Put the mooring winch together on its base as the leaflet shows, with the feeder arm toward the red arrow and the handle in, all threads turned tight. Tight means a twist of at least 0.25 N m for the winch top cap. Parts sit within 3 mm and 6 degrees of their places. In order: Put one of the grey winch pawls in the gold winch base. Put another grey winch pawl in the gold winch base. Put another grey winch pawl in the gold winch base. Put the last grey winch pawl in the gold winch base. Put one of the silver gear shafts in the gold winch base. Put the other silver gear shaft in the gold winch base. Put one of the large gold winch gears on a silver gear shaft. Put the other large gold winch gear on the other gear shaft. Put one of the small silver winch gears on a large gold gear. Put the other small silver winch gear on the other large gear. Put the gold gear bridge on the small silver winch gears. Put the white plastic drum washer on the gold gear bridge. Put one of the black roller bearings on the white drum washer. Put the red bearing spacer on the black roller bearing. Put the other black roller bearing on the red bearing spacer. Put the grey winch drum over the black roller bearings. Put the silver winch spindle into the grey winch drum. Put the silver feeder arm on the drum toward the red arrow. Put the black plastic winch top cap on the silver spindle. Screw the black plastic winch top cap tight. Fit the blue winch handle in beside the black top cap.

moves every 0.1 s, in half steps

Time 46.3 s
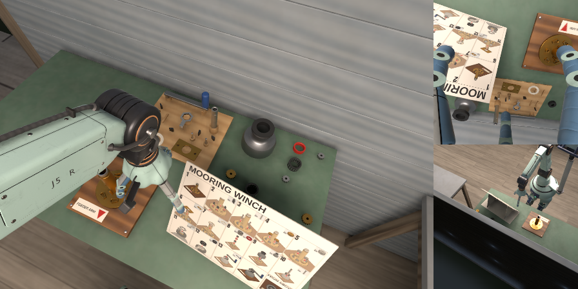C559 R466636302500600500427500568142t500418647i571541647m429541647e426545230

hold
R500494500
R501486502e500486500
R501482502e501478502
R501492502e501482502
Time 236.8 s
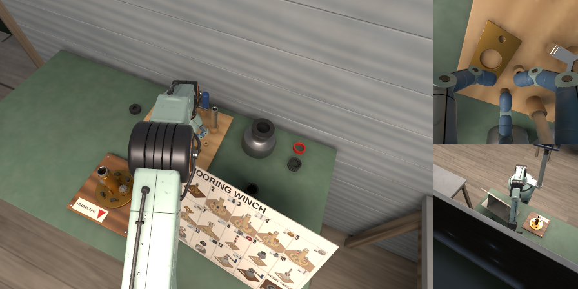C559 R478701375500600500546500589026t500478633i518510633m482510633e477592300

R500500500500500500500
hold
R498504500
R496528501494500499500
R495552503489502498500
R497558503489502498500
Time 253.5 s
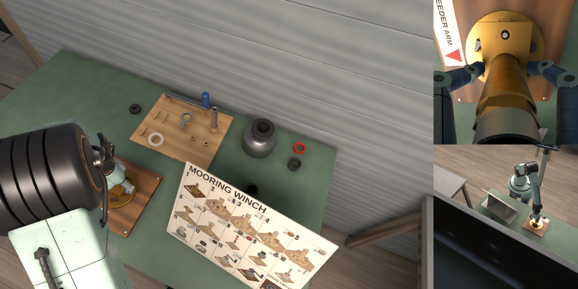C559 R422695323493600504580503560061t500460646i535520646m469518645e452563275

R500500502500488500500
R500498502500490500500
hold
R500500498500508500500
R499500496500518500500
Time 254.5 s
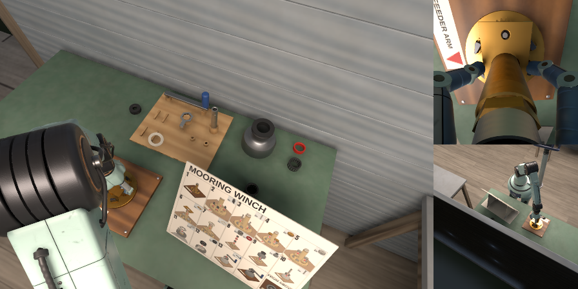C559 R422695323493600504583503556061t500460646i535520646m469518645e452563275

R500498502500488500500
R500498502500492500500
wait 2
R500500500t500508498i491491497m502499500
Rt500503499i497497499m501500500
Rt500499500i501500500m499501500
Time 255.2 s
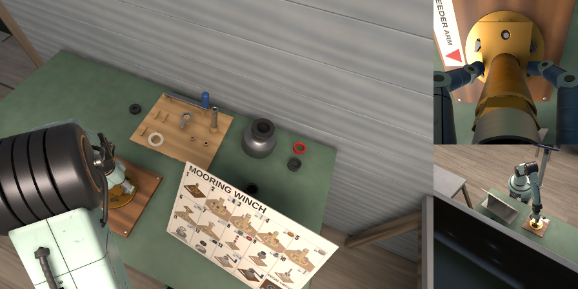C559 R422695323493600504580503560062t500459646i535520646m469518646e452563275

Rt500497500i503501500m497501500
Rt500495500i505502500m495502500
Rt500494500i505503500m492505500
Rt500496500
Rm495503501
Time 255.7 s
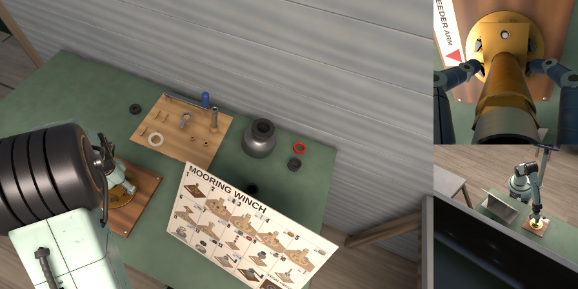C559 R422695323493600504580503560076t500453646i540523646m461522646e452563275

R500496500i501501500
R500476500
R500450500
R500426498
R500412498
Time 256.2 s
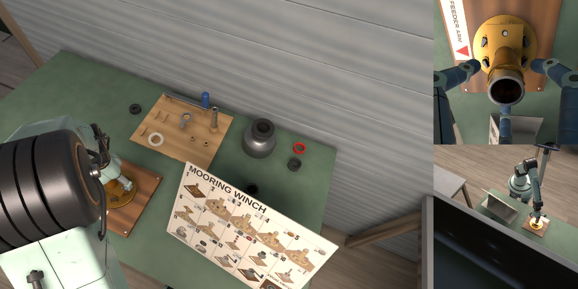C559 R422683323493600504580503560078t500453646i540523646m459523647e455558269

R502410500
R502414500
R500428500
R500446500
R500472500
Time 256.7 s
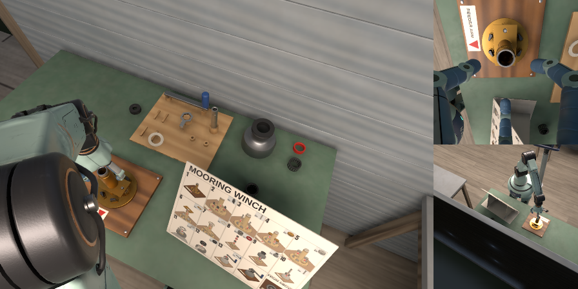C559 R422663323493600504580503560078t500453646i540523646m459523647e460550259

hold
hold
hold
R510498526500514500500t500506500i495497500m505497500
R522496557501528504500t500501500i498499500m502499500
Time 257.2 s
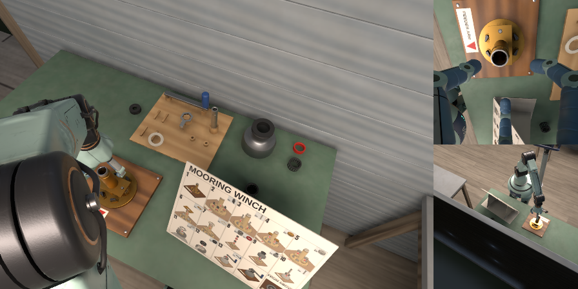C559 R423663327493600505584504554073t500456646i539522646m461522647e460550259

R531508579501538506500t500505500i493496499m507497499
R536522590501546506500t500505500i496498500m505498500
R536536592502548508500t500505500i496498500
R535546588502548508500t500505500i496498500m504498500
R534556584502548508500t500504500i496498500m504498500
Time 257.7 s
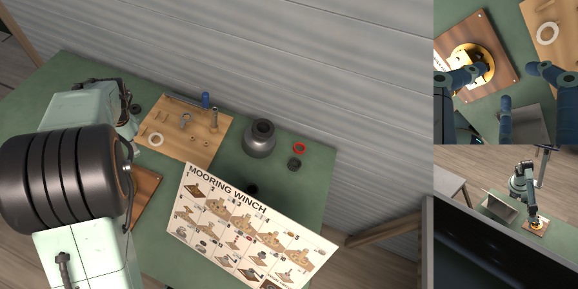C559 R433671351489599509599510513061t500462646i533519646m467519647e461560274

R531560581502548510500t500502500
R531562581502546510500t500506499i492496498m508495498
R531564579502544510500t500501500i498499500m502499500
R530566577500544510500t500505499i494497499m506496498
R527564570500540508500t500499501i503501501m497501501
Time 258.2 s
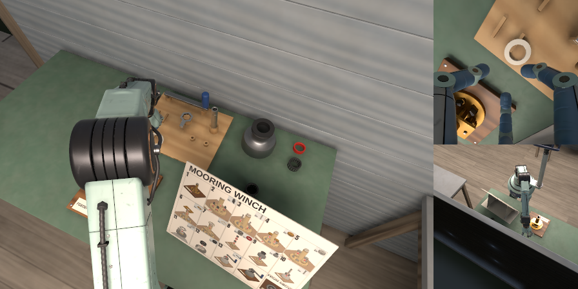C559 R441689373485598513594518471048t500467646i527516645m473515645e464577291

R517560547501528506500
R509554522503514503500m496502501
R504532507
R500510502502502500500
hold
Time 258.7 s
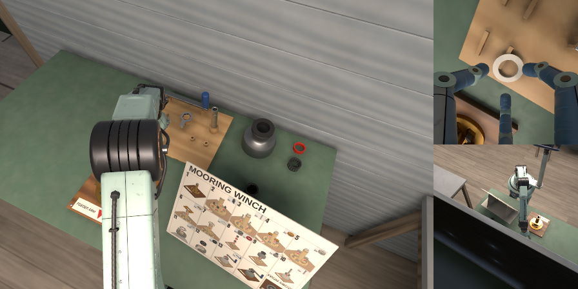C559 R443698378485598516590520461054t500465647i530517646m470517646e465587297

hold
hold
hold
R498524500494498501500
R499548502490498502500
R501552504492498500500
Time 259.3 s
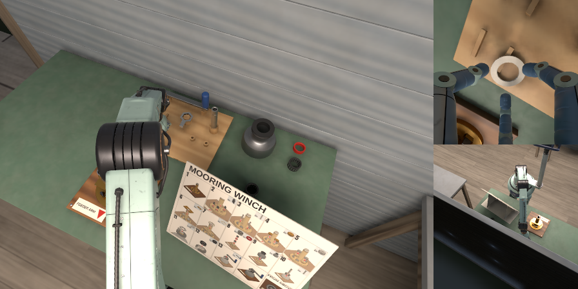C559 R443704378484598511590519462054t500465647i530517646m470517646e465592299

R500538502
R500520498
hold
hold
hold
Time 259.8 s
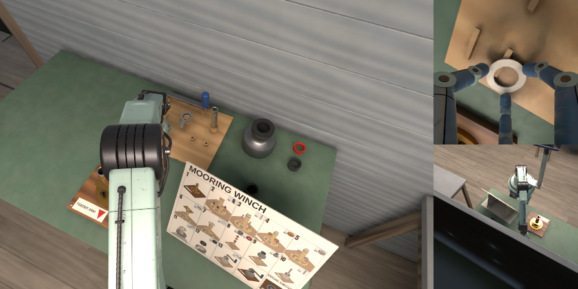C559 R443708378484598510591519462054t500465647i530517646m470517646e464596301

R500502500
hold
R500502500
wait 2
Rt500506500i496498501m505498501
Rt500512500i490495501m510495501
Rt500500499i501501500m510494500
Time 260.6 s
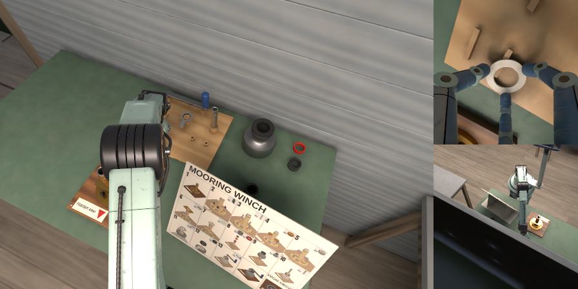C559 R443708378484598510591519462050t500468647i529517647m472516647e464596301

Rt500502498i497498498m502498498
Rt500508497i489494496m509495496
Rt500511498i487493497m510495496
Rt500510498i487493497m512494496
Rt500510498i487492496m513493496
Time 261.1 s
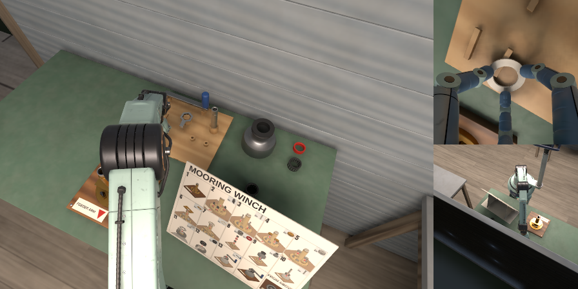C559 R443708378484598511591519462043t500472646i526516647m474514647e464595301

Rt500510497i487492495m514493495
hold
hold
R500492500
R500480500
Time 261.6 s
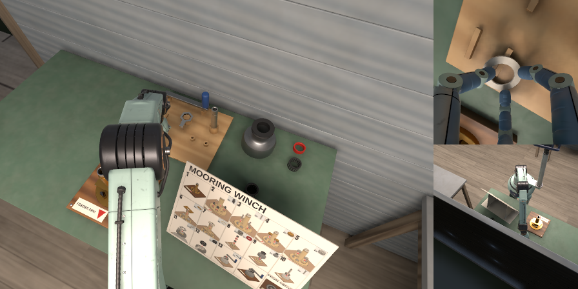C559 R443707378484598510591519462027t500479644i519511644m481510644e464595301

R500474500
R500476500t500503500i495497499m504498499
R500486500t500498503i504502504m496502504
R500494500i504502504
Rt500498501i503502502m497501502
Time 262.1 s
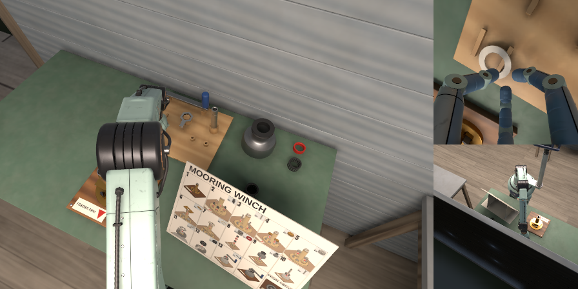C559 R443702378484598510591519462023t500480646i517510645m484509646e465592300

R500500500t500504498i495497498m505497498
R500496500t500499501i502501501m498501501
R500480500t500494502i506503502m494504502
R500468500t500487502i513507502m487508502
R500480498t500485500i513507501m487508501
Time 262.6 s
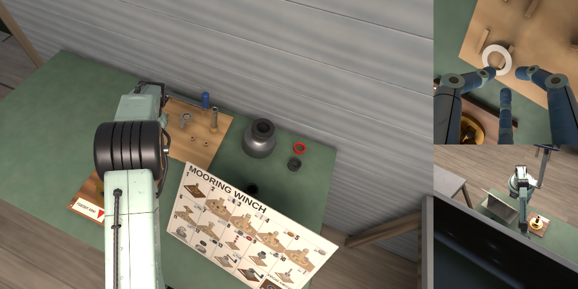C559 R443698378484598511591519462037t500473647i523513646m478513647e465590299

Ri510506500m490506500
R500500500
hold
hold
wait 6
R493500504502478489500
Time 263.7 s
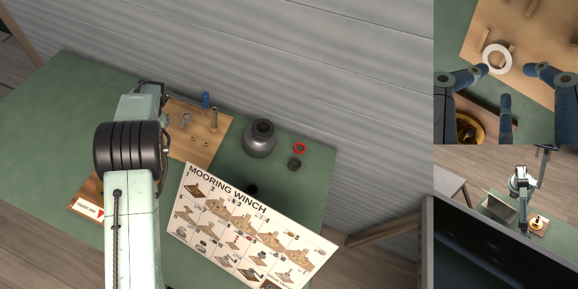C559 R443698378484598510591519462055t500465646i531518646m470517647e465589298

R485500506505458478500
R479500507504450474500
R479500505502450473500
R481500507501450471500
R481500507499448471500
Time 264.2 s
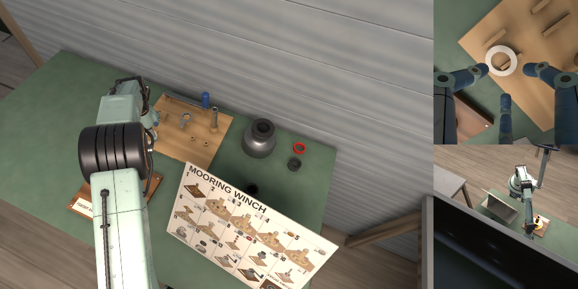C559 R439698379503599510600497506055t500465646i531518646m470518647e456593299

R481500505496450474500
R483500506494456477500
R488500503497474486500
R496500501
R500500500500500498500
